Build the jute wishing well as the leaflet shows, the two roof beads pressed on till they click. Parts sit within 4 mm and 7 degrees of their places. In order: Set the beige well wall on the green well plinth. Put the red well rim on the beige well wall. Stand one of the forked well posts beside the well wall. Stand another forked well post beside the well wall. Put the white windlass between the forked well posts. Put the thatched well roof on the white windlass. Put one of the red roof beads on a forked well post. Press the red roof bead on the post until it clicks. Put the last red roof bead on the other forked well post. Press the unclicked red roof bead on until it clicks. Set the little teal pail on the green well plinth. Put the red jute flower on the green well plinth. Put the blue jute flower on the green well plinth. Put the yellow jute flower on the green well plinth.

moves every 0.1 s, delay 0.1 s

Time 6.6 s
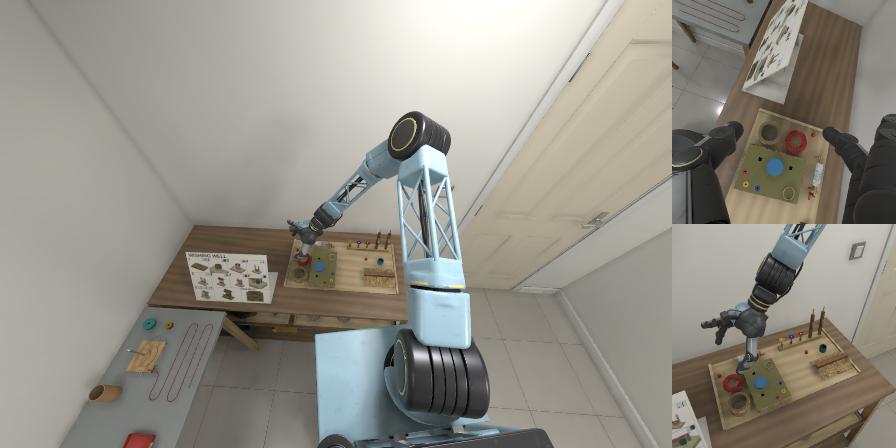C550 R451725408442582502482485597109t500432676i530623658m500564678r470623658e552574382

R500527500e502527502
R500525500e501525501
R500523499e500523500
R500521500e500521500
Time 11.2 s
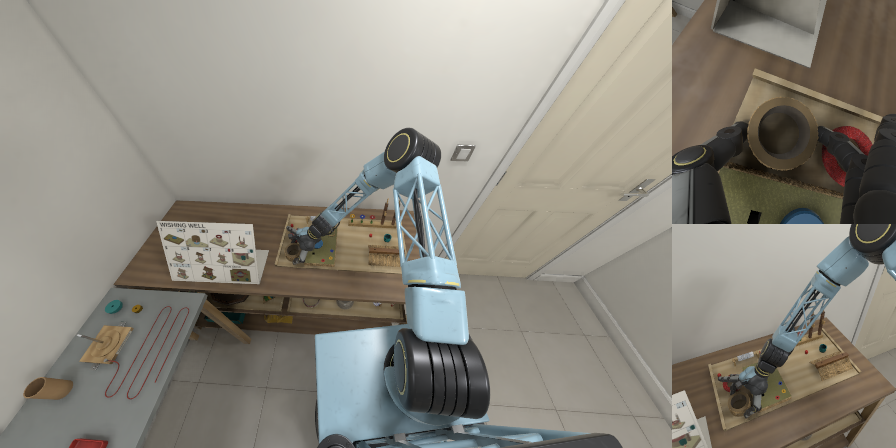C550 R448737408442582503482484597086t500441676i530623659m500551678r470623659e552587387

Rt500515499i500493506m500478497r500493506
Ri500492506r500492506
Rt500516499i500491507m500478497r500491507
Rt500516499i500493505r500493505
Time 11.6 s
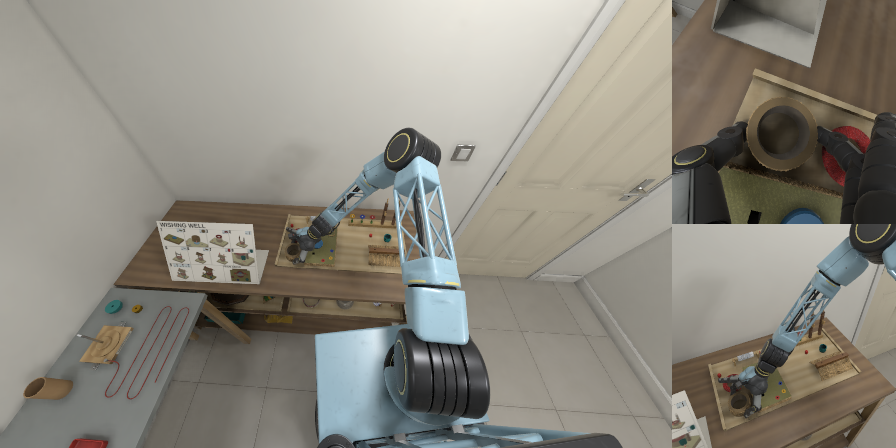C550 R448737408442582503482484597082t500443676i530615665m500549678r470615665e552587387

Ri500493505r500493505
R500498500i500496503r500496503
R500490500500502500500i500496502r500496502
R501481500500504500500i500499501r500499501
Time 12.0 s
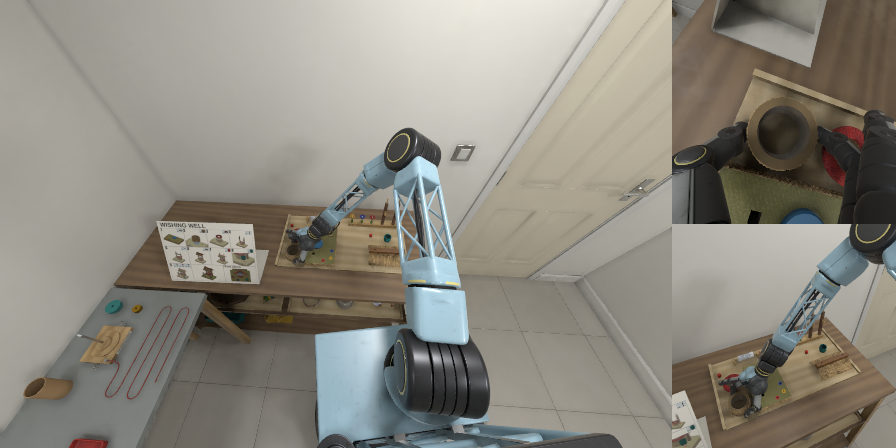C550 R448735407442582503482484597082t500443676i530608670m500549678r470608670e552585386

R506475502500509500500
R512475505500514500500
R517480506500518500500
R520485507500519500500e544508497
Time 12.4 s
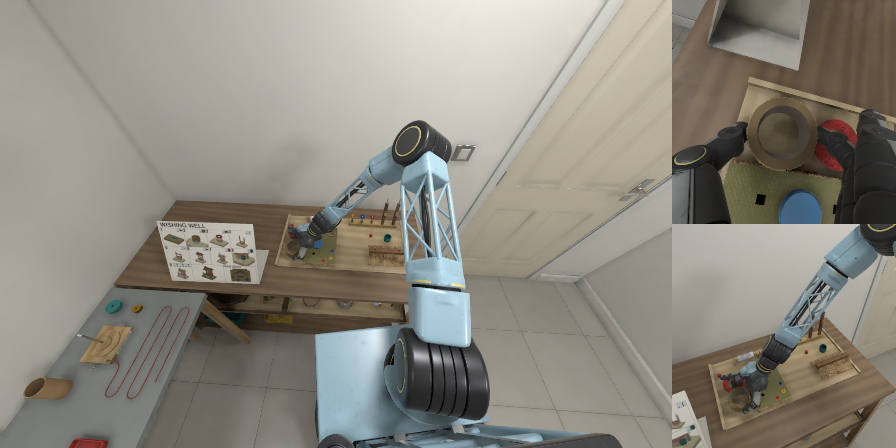C550 R451727409444582511497484599082t500443676i530606672m500549678r470606672e561580384

R521491507500519500500
R522495508500519500500
R522498507500519500500
R522500507500519500500
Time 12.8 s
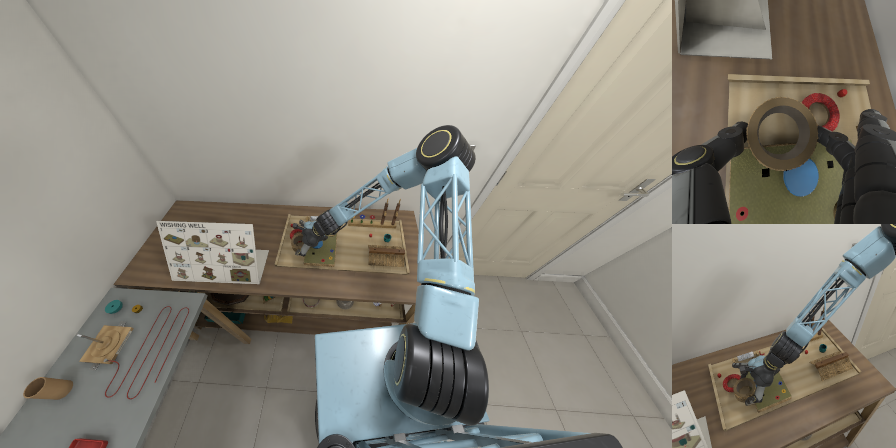C550 R461723413450582528527484595082t500443676i530606672m500549678r470606672e578587383

R522501507500519500500
R523502508500519500500e529524498
R524504507500518500500e526524498
R524505507501516500500e520521498
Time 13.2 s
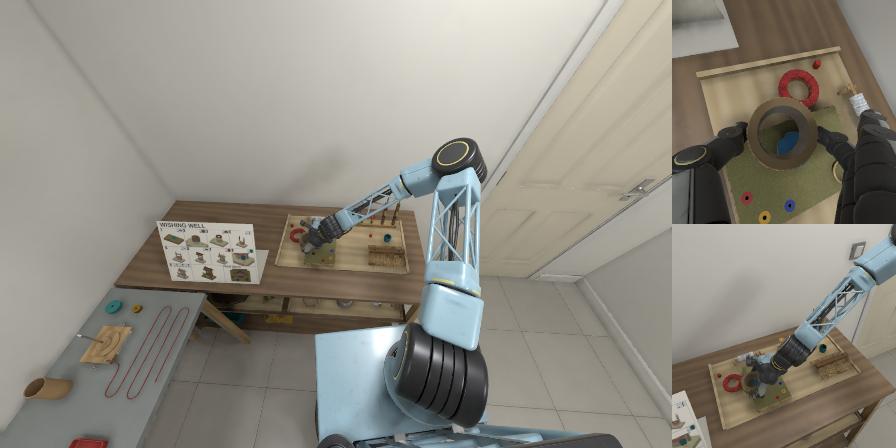C550 R469724416458582539549484586082t500443676i530606672m500549678r470606672e590596382

R518506506501512500500
R511506504500508500500
R506504502500504500500
R504502501500502500500
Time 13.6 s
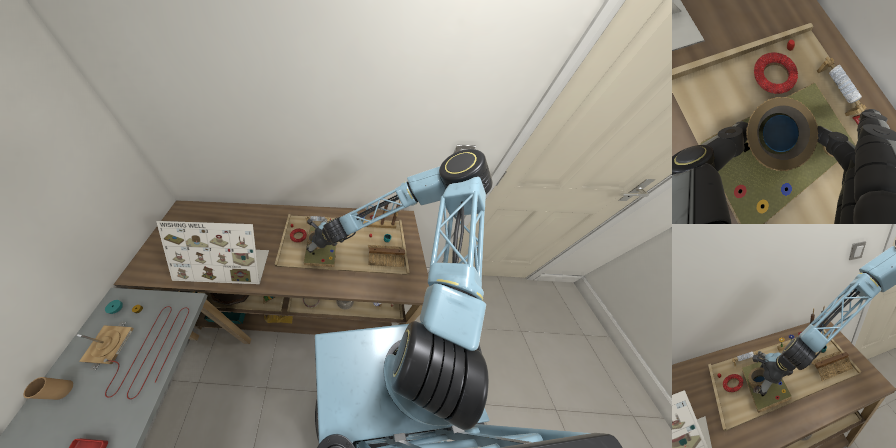C550 R476726418464582545562484577082t500443676i530606672m500549678r470606672e593601382

hold
hold
R500500500
hold
hold
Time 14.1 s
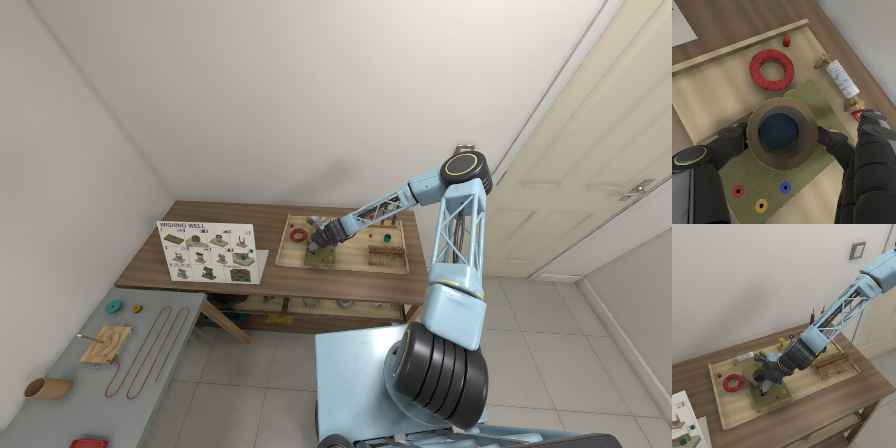C550 R477727419465582545563484576082t500443676i530606672m500549678r470606672e594601382

R499501501
R498502502
R497503503
R499504501
R500506500
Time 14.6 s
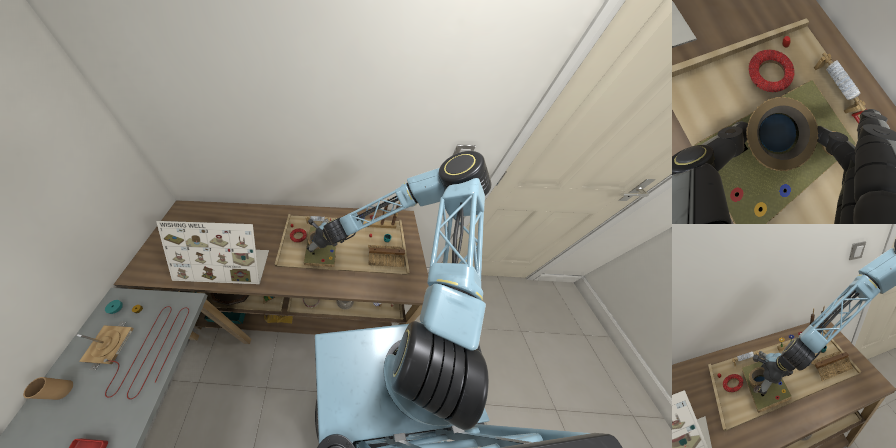C550 R476727420465582545562484576082t500443676i530606672m500549678r470606672e593602382

R501506499
R500506500
R500506500
R500506500
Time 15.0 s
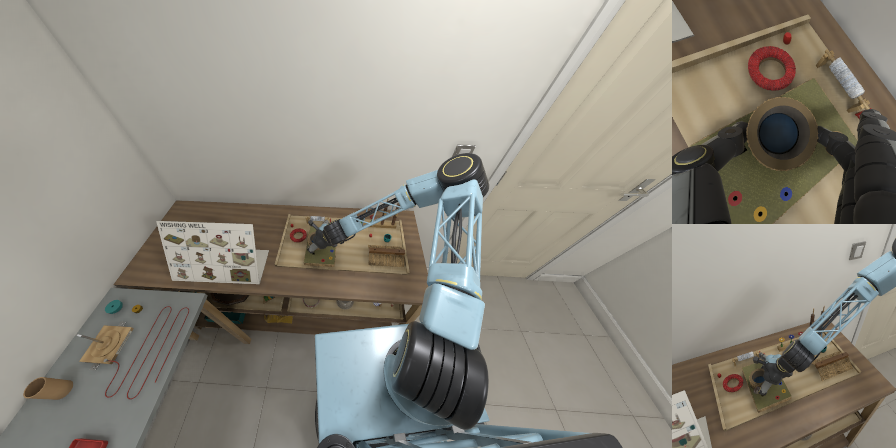C550 R476730419465582545562484577082t500443676i530606672m500549678r470606672e593605383

R500505500500501500500
R500500500500500500500
hold
hold
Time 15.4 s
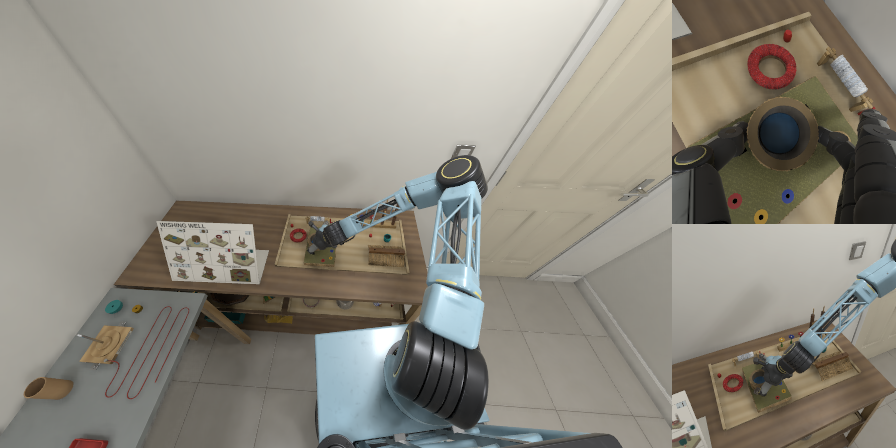C550 R476731419465582545562485577082t500444676i530606672m500549678r470606672e593605383

hold
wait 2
R500500500500501500500t500512499m500481498
R500501500t500505500i500501500m500493500r500501500
Rt500499500m500501500
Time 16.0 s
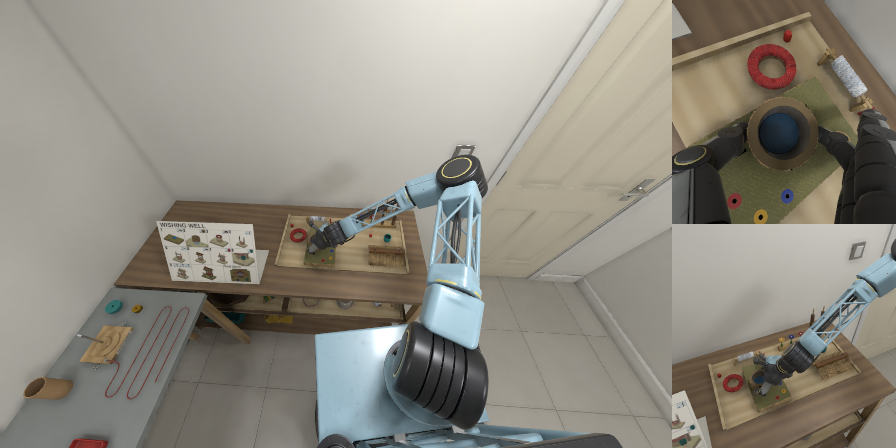C550 R476731419465582546563485576082t500444676i530606672m500549678r470606672e593605383

R500500500
Rt500499500i500501500r500501500
Rt500499500m500501500
Rt500497500i500499501m500502500r500499501
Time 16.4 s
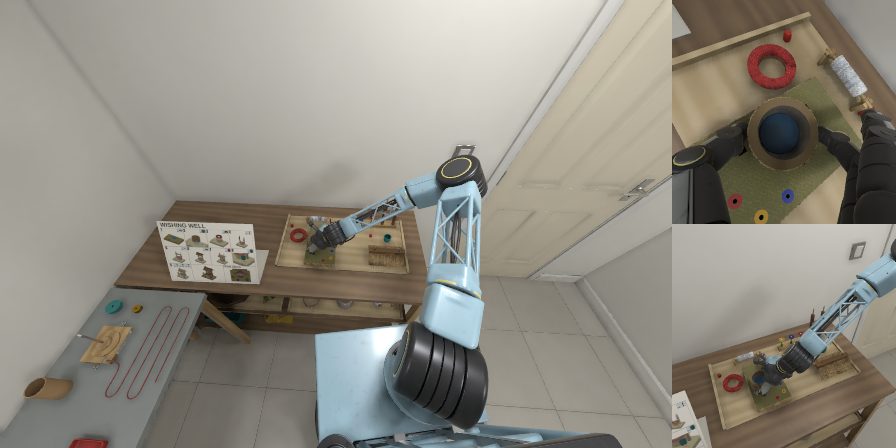C550 R476731419465582546563485576086t500442676i530607671m500551678r470607671e593605383

Rt500493500i500504497m500508500r500504497
Rt500489500i500512492m500511500r500512492
Rt500485500i500510493m500512500r500510493
Rt500486499i500515489r500515489
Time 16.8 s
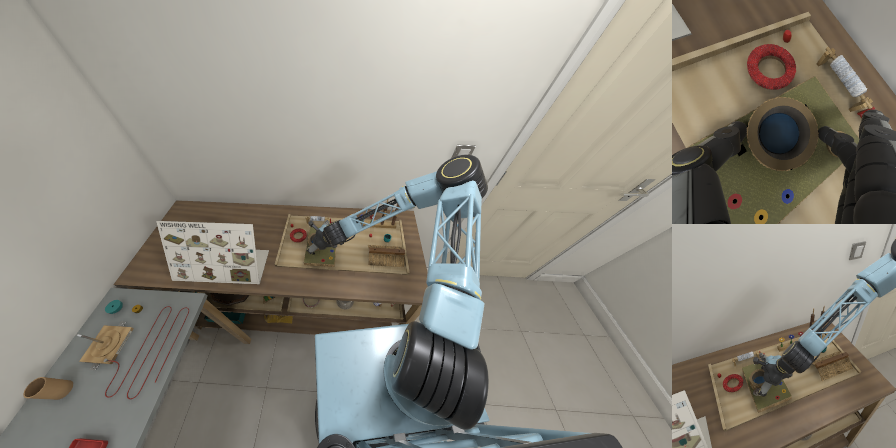C550 R476731419465582546563485576103t500434676i530612667m500561678r470612667e593605383

Rt500488499i500510492r500510492
Ri500509492r500509492
R500500500t500496499m500499500r500505496
R500492499500499499500t500498499m500499500r500504496
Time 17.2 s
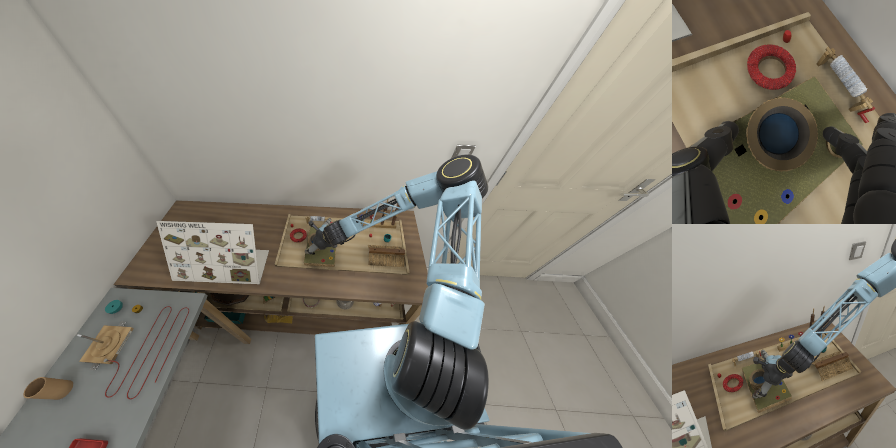C550 R476731419465582545563485576117t500425675i530621660m500565678r470622660e593605383

R500483498500497499500t500500499i500505496m500499500
R494478502499492497500t500505501m500501500r500502498
R488480506497487496500t500507501m500501500
R482484510497483495500t500508501i500501499
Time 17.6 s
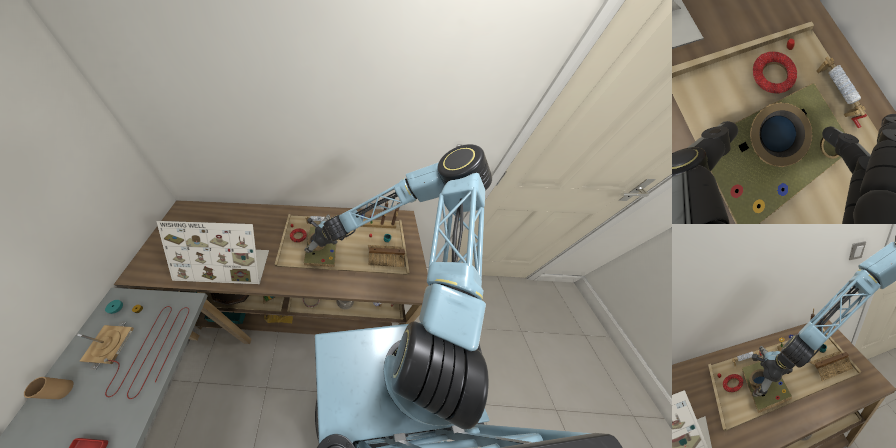C550 R473724420463584540554484583114t500427675i530625657m500565678r470625657e586591382

R482487511497483495500e451449496
R484490510497484496500e451457495
R486495509497487496500e451464495
R488497508498488497500e447467493
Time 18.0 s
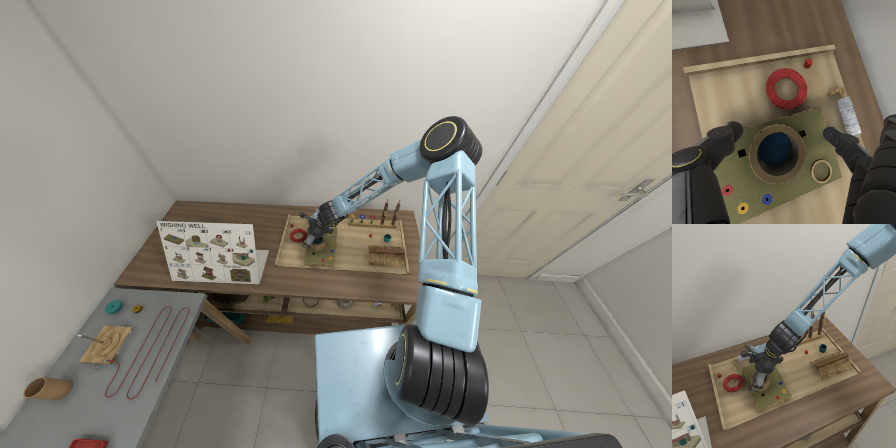C550 R467720423461588528534485593109t500432676i530625657m500565678r470625657e568574380

R489497509499490497500e472488498
R491498508499492497500e512517506
R495500506498493498500e532533511
R495500505498493498500e526530509
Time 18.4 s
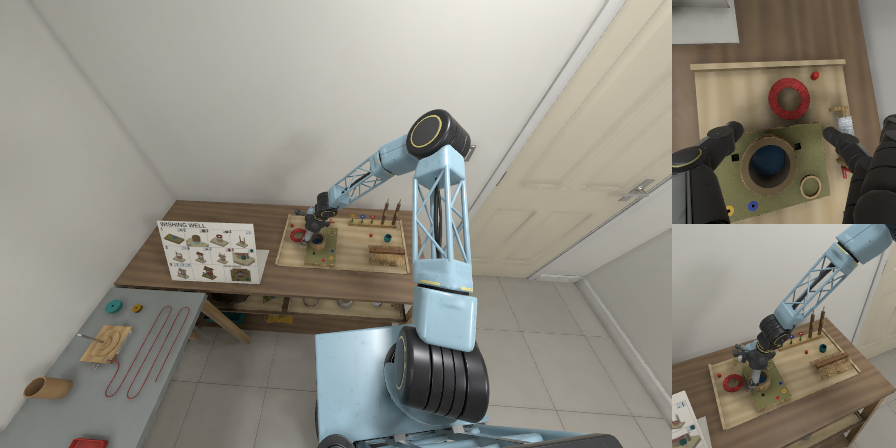C550 R463719426461590522521486597109t500433676i530625657m500565678r470625657e566576381

R491500505498491498500
R488503508498488497500e515536510
R488506512497485496500
R486509514497483496500
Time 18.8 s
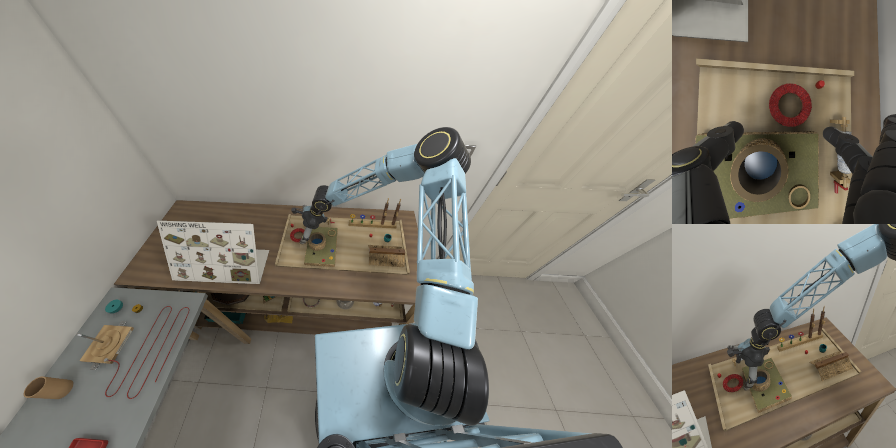C550 R459720430462592512504488599109t500433676i530625657m500565678r470625657e572591385

R484511515497482496500
R486513515497483496500
R488514514498485496500
R490512511499489497500
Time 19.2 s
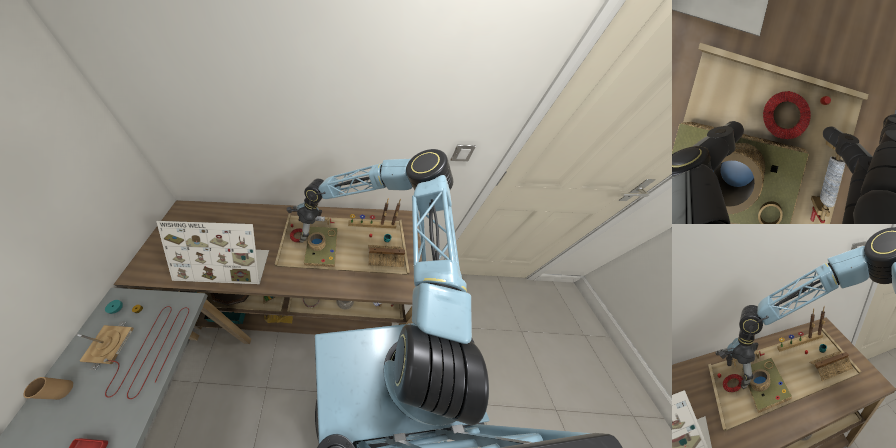C550 R453725436467594499480493598109t500433676i530625657m500565678r470625657e569608390

R493509507499493498500
R497506503500496499500
R499503502
hold
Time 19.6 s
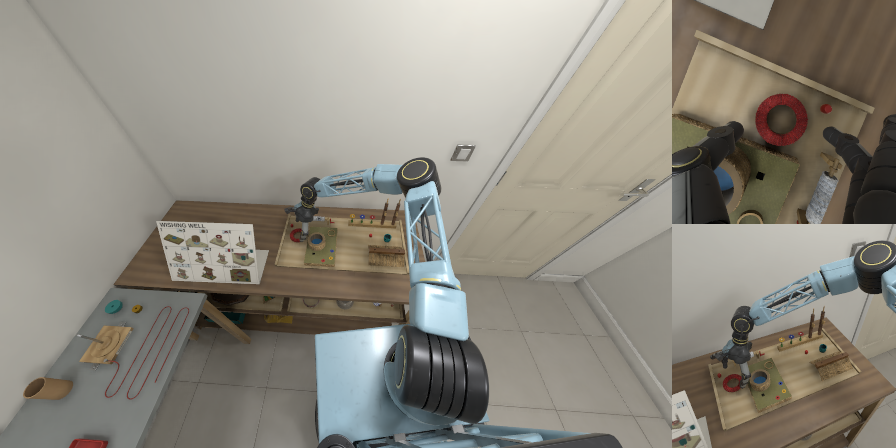C550 R452728438469595496473495596109t500433676i530625657m500565678r470625657e565613391

R500500500500500500500
hold
hold
R497512499t500499500m500498500
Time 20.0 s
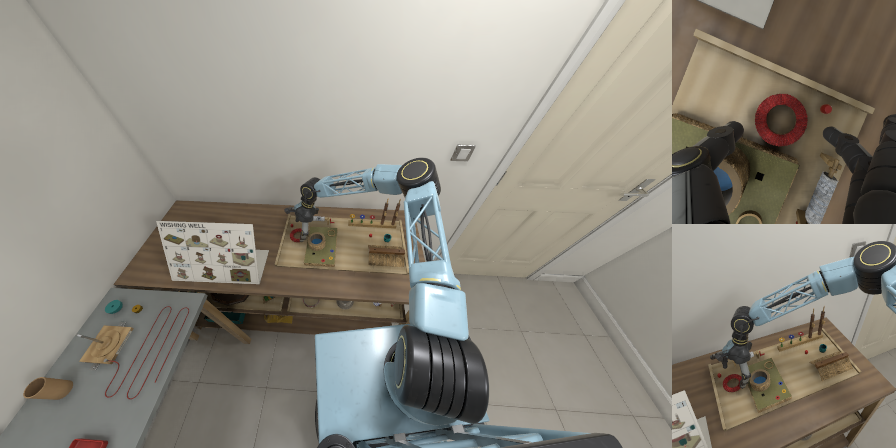C550 R452728438469595496473495596109t500433676i530625657m500565678r470625657e565613391

R494523499t500503500m500495500
R492528499
R494522500501501499500t500505500m500495500
R497513498t500504500m500495500
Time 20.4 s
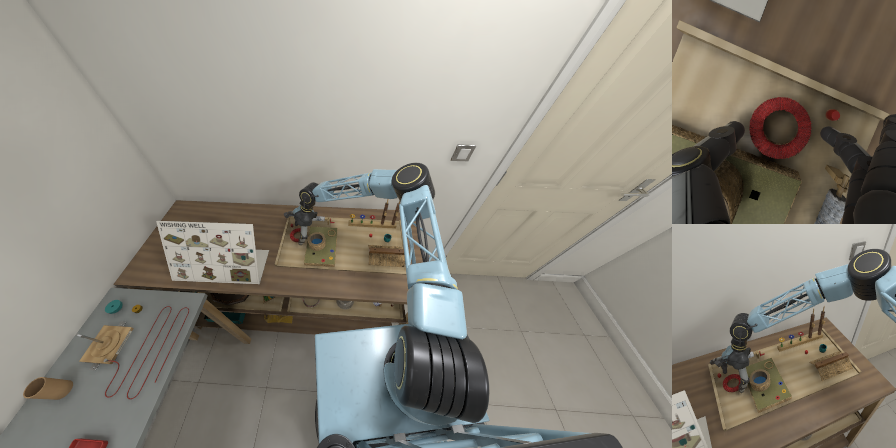C550 R449738437469595496473495596102t500435676i530625657m500560678r470625657e561620392

R499504500m500495500
Rt500504500m500495500
Rt500504500m500495500
R500502500501500501500t500506500m500495500
